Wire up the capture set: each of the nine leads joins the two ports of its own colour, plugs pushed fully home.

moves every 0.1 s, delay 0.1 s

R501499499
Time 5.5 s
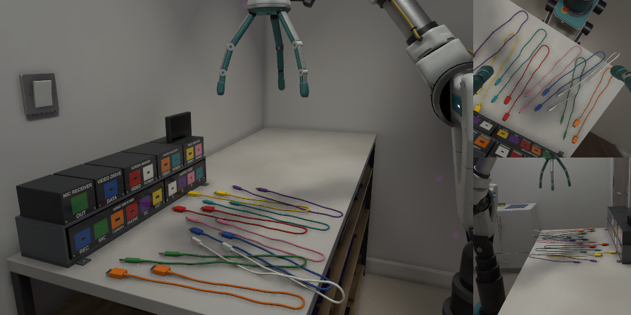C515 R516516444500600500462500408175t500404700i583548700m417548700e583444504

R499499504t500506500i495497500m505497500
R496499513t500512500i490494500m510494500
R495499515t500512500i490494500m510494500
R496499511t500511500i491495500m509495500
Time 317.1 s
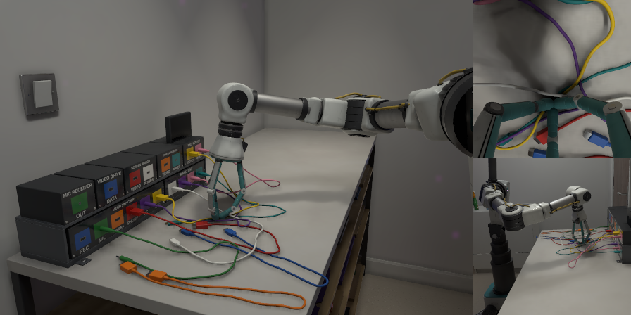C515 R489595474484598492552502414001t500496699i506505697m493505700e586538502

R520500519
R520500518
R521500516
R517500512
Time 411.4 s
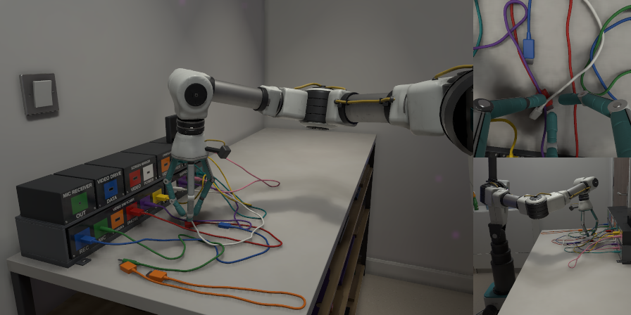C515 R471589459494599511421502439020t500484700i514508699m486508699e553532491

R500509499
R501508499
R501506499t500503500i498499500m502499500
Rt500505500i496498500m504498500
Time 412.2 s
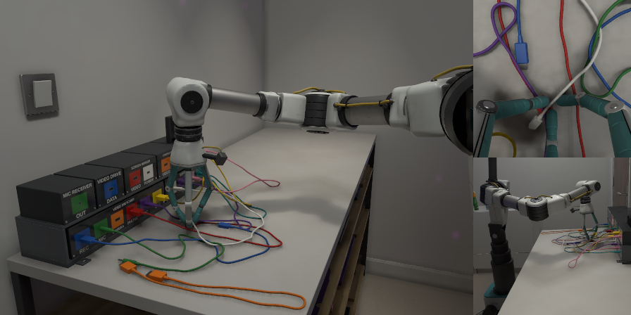C515 R471593459496599509418502443010t500490700i510507699m490505699e554534491

Rt500506500i496497500m504498500
Rt500506500i495497500m505497500
R500498498t500507499i495496499m506496499
R500496498t500503499i494496499
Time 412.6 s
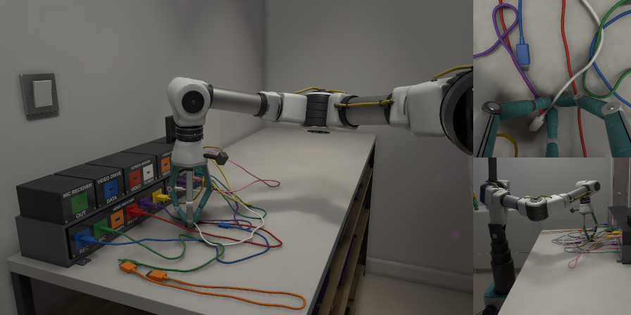C515 R472593459496599509418502443006t500493701i509506701m492506701e554534491

R500492499i493495499m503497499
R501487499t500505498i496497498m504497498
R501485499t500510497i492495496m509494496
R501488499t500514494i487492493m515491493
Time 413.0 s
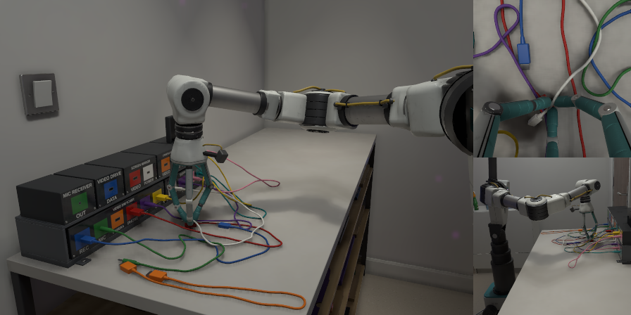C515 R472590459496599509418502443004t500493701i507505701m492505701e554533491

Rt500516494i484490492m517489492
hold
Rt500514495
hold
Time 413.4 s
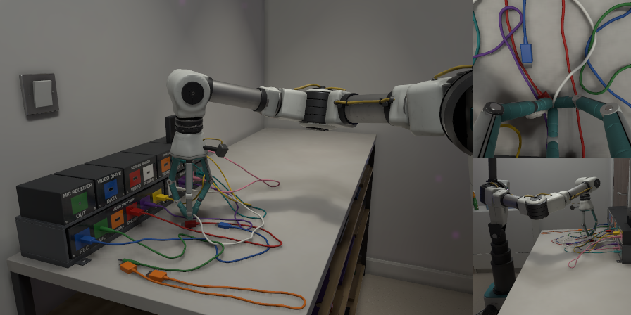C515 R472588459496599509418502443002t500495700i507505700m493505700e553532491

hold
hold
R504494494501496501500
R508490491502491502500
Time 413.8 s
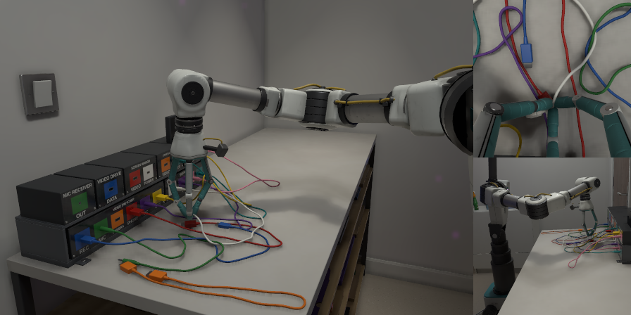C515 R472588459496599509418502443002t500495700i507505700m493505700e554532491

R512488488503485502500
R514490488503482502500
R514494487503480502500
R515496488503479503500
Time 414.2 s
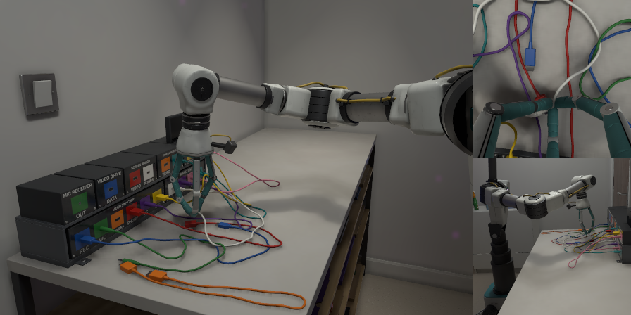C515 R475585456492599511428502430002t500495700i507505700m493505700e556531493

R515497488503479503500
R515499488503480502500
R512502491503482502500
R509506496502486501500
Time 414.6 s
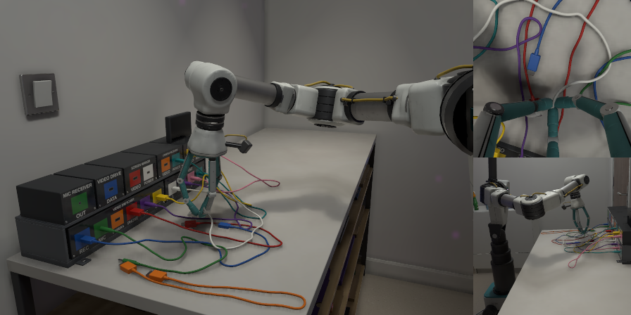C515 R480585452485598512447503415002t500495700i507505700m493505700e561531495

R501508503501491501500
R495508508
R494506507
hold
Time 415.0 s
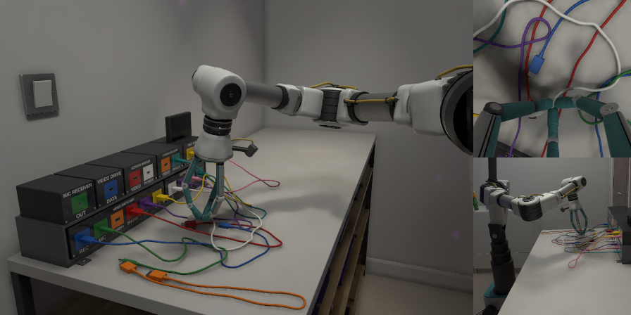C515 R480588453483598512456503410002t500495700i506505700m493505700e563532496

hold
hold
R497500497501505501500
R495503495502509502500
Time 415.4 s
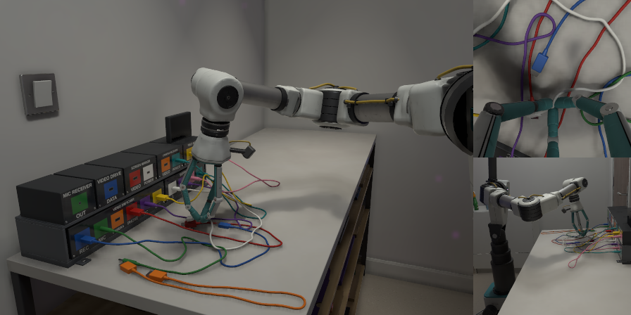C515 R479588454483598512456503410002t500495700i506505700m493505700e563532496

R495506494503511502500
R496508495502510502500
R499508498501507502500
R500507498501504501500
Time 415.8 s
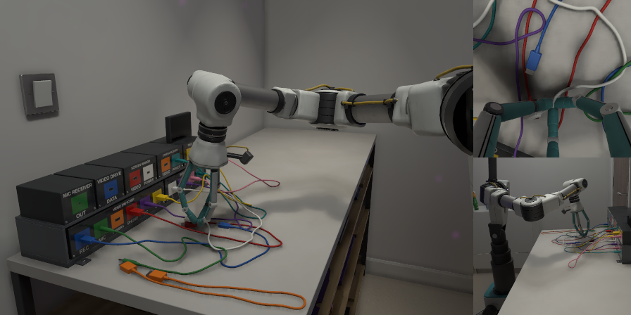C515 R477591453482597516446504416002t500495700i506505700m493505700e560533494

hold
R500502498
hold
hold
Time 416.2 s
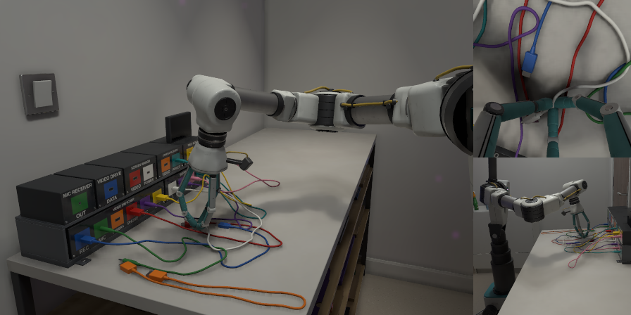C515 R477592453482597517444505417002t500495700i506505700m493505700e560534494

hold
R501500499
R501501499
R501502499
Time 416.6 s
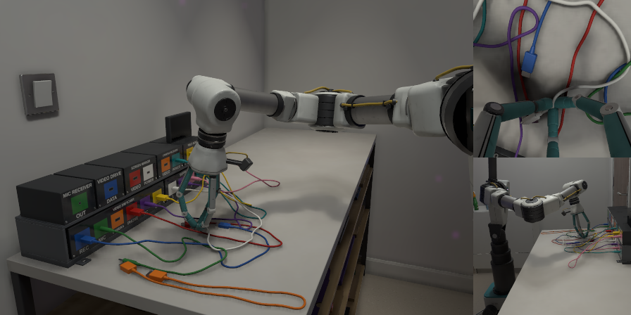C515 R477593453482597517444505417002t500495700i506505700m493505700e560534494

R500502499t500513495i485490494m516489493
Rt500508497i490493496m511492495
Rt500497498i500498498m501498497
Rt500490499i506502499m494502499
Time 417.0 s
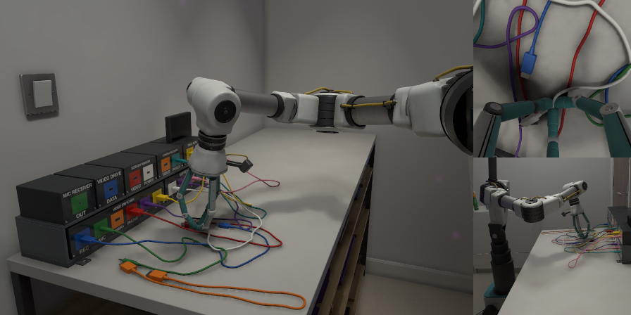C515 R477594453482597517444505417002t500495700i506505700m493505700e560535494

Rt500490500i507503500m493503500
Rt500491501i508504501m493504501
Rt500497501i503502501m497502501
hold
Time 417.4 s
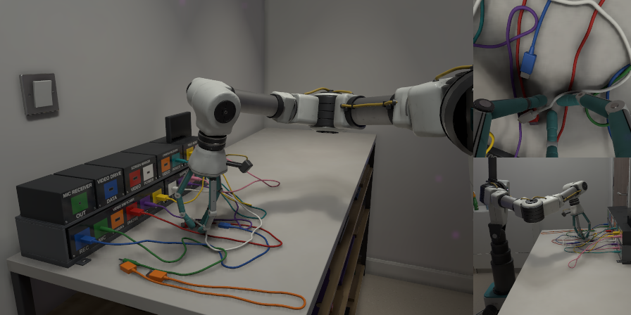C515 R477594453482597517444505417019t500484699i513508699m486508700e560535494

Rt500501500
hold
hold
hold
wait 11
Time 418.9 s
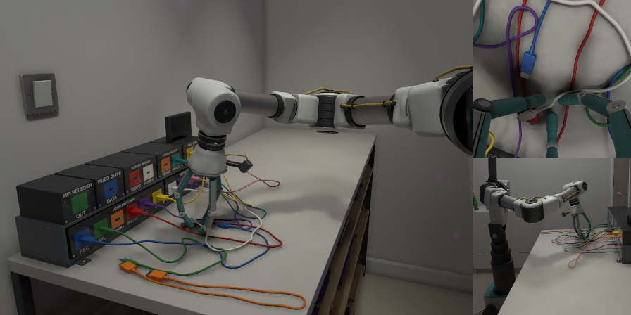C515 R477594453482597517444504417019t500484700i514508700m486508700e560535494

hold
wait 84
R499499502498505498500e499498500
R497499505496509496500
R495499508495512495500
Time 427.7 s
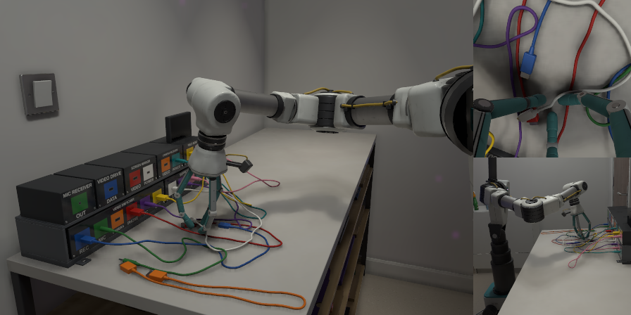C515 R477594454484597517442504419019t500484700i514508700m486508700e559534494

R495500509496512495500
R496499509497509497500
R497499507498506498500
hold
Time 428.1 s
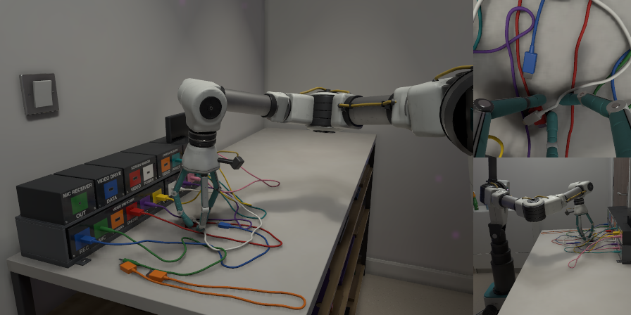C515 R476594457491599513432504426019t500484700i514508700m486508700e558534493

R499499501
hold
hold
hold
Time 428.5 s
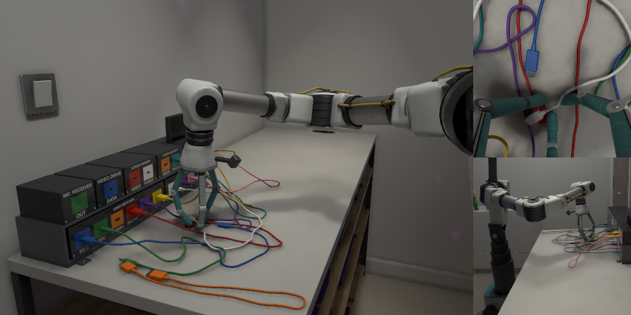C515 R475594458492599513431503428019t500484700i514508700m486508700e557534493

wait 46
R500500498501502501500
R500502498502505501500
R498502497502511501500
R496500497501516500500
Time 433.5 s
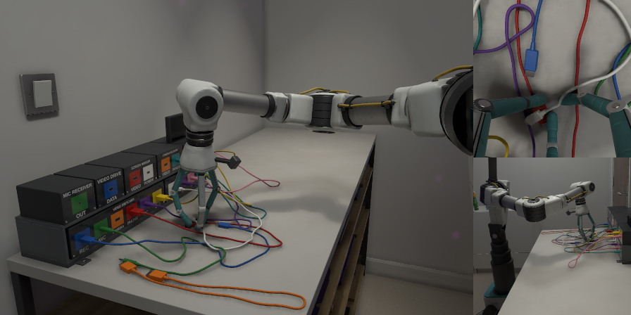C515 R475595458491599514429504430019t500484700i514508700m486508700e557535492

R495498498498515499500
R497496500495510498500
R498495501495504498500
R500495502496501498500
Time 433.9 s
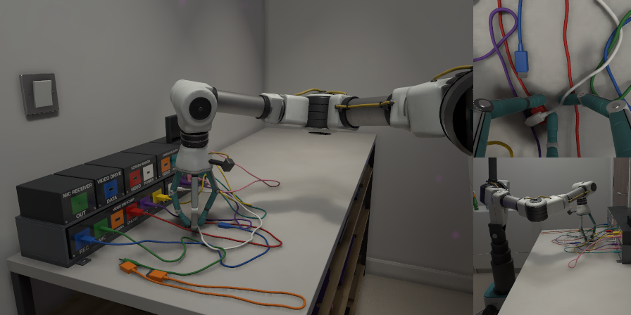C515 R474594457495599512419503442019t500484700i514508700m486508700e555535491

R500496501
hold
hold
hold
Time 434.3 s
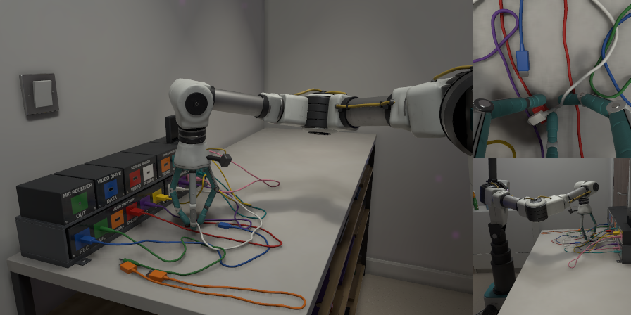C515 R474594458496599510419503442019t500484700i514508700m486508700e555535491

hold
R499497500497500499500
R498496502493501498500
R498495503491501497500
R498496503491500497500
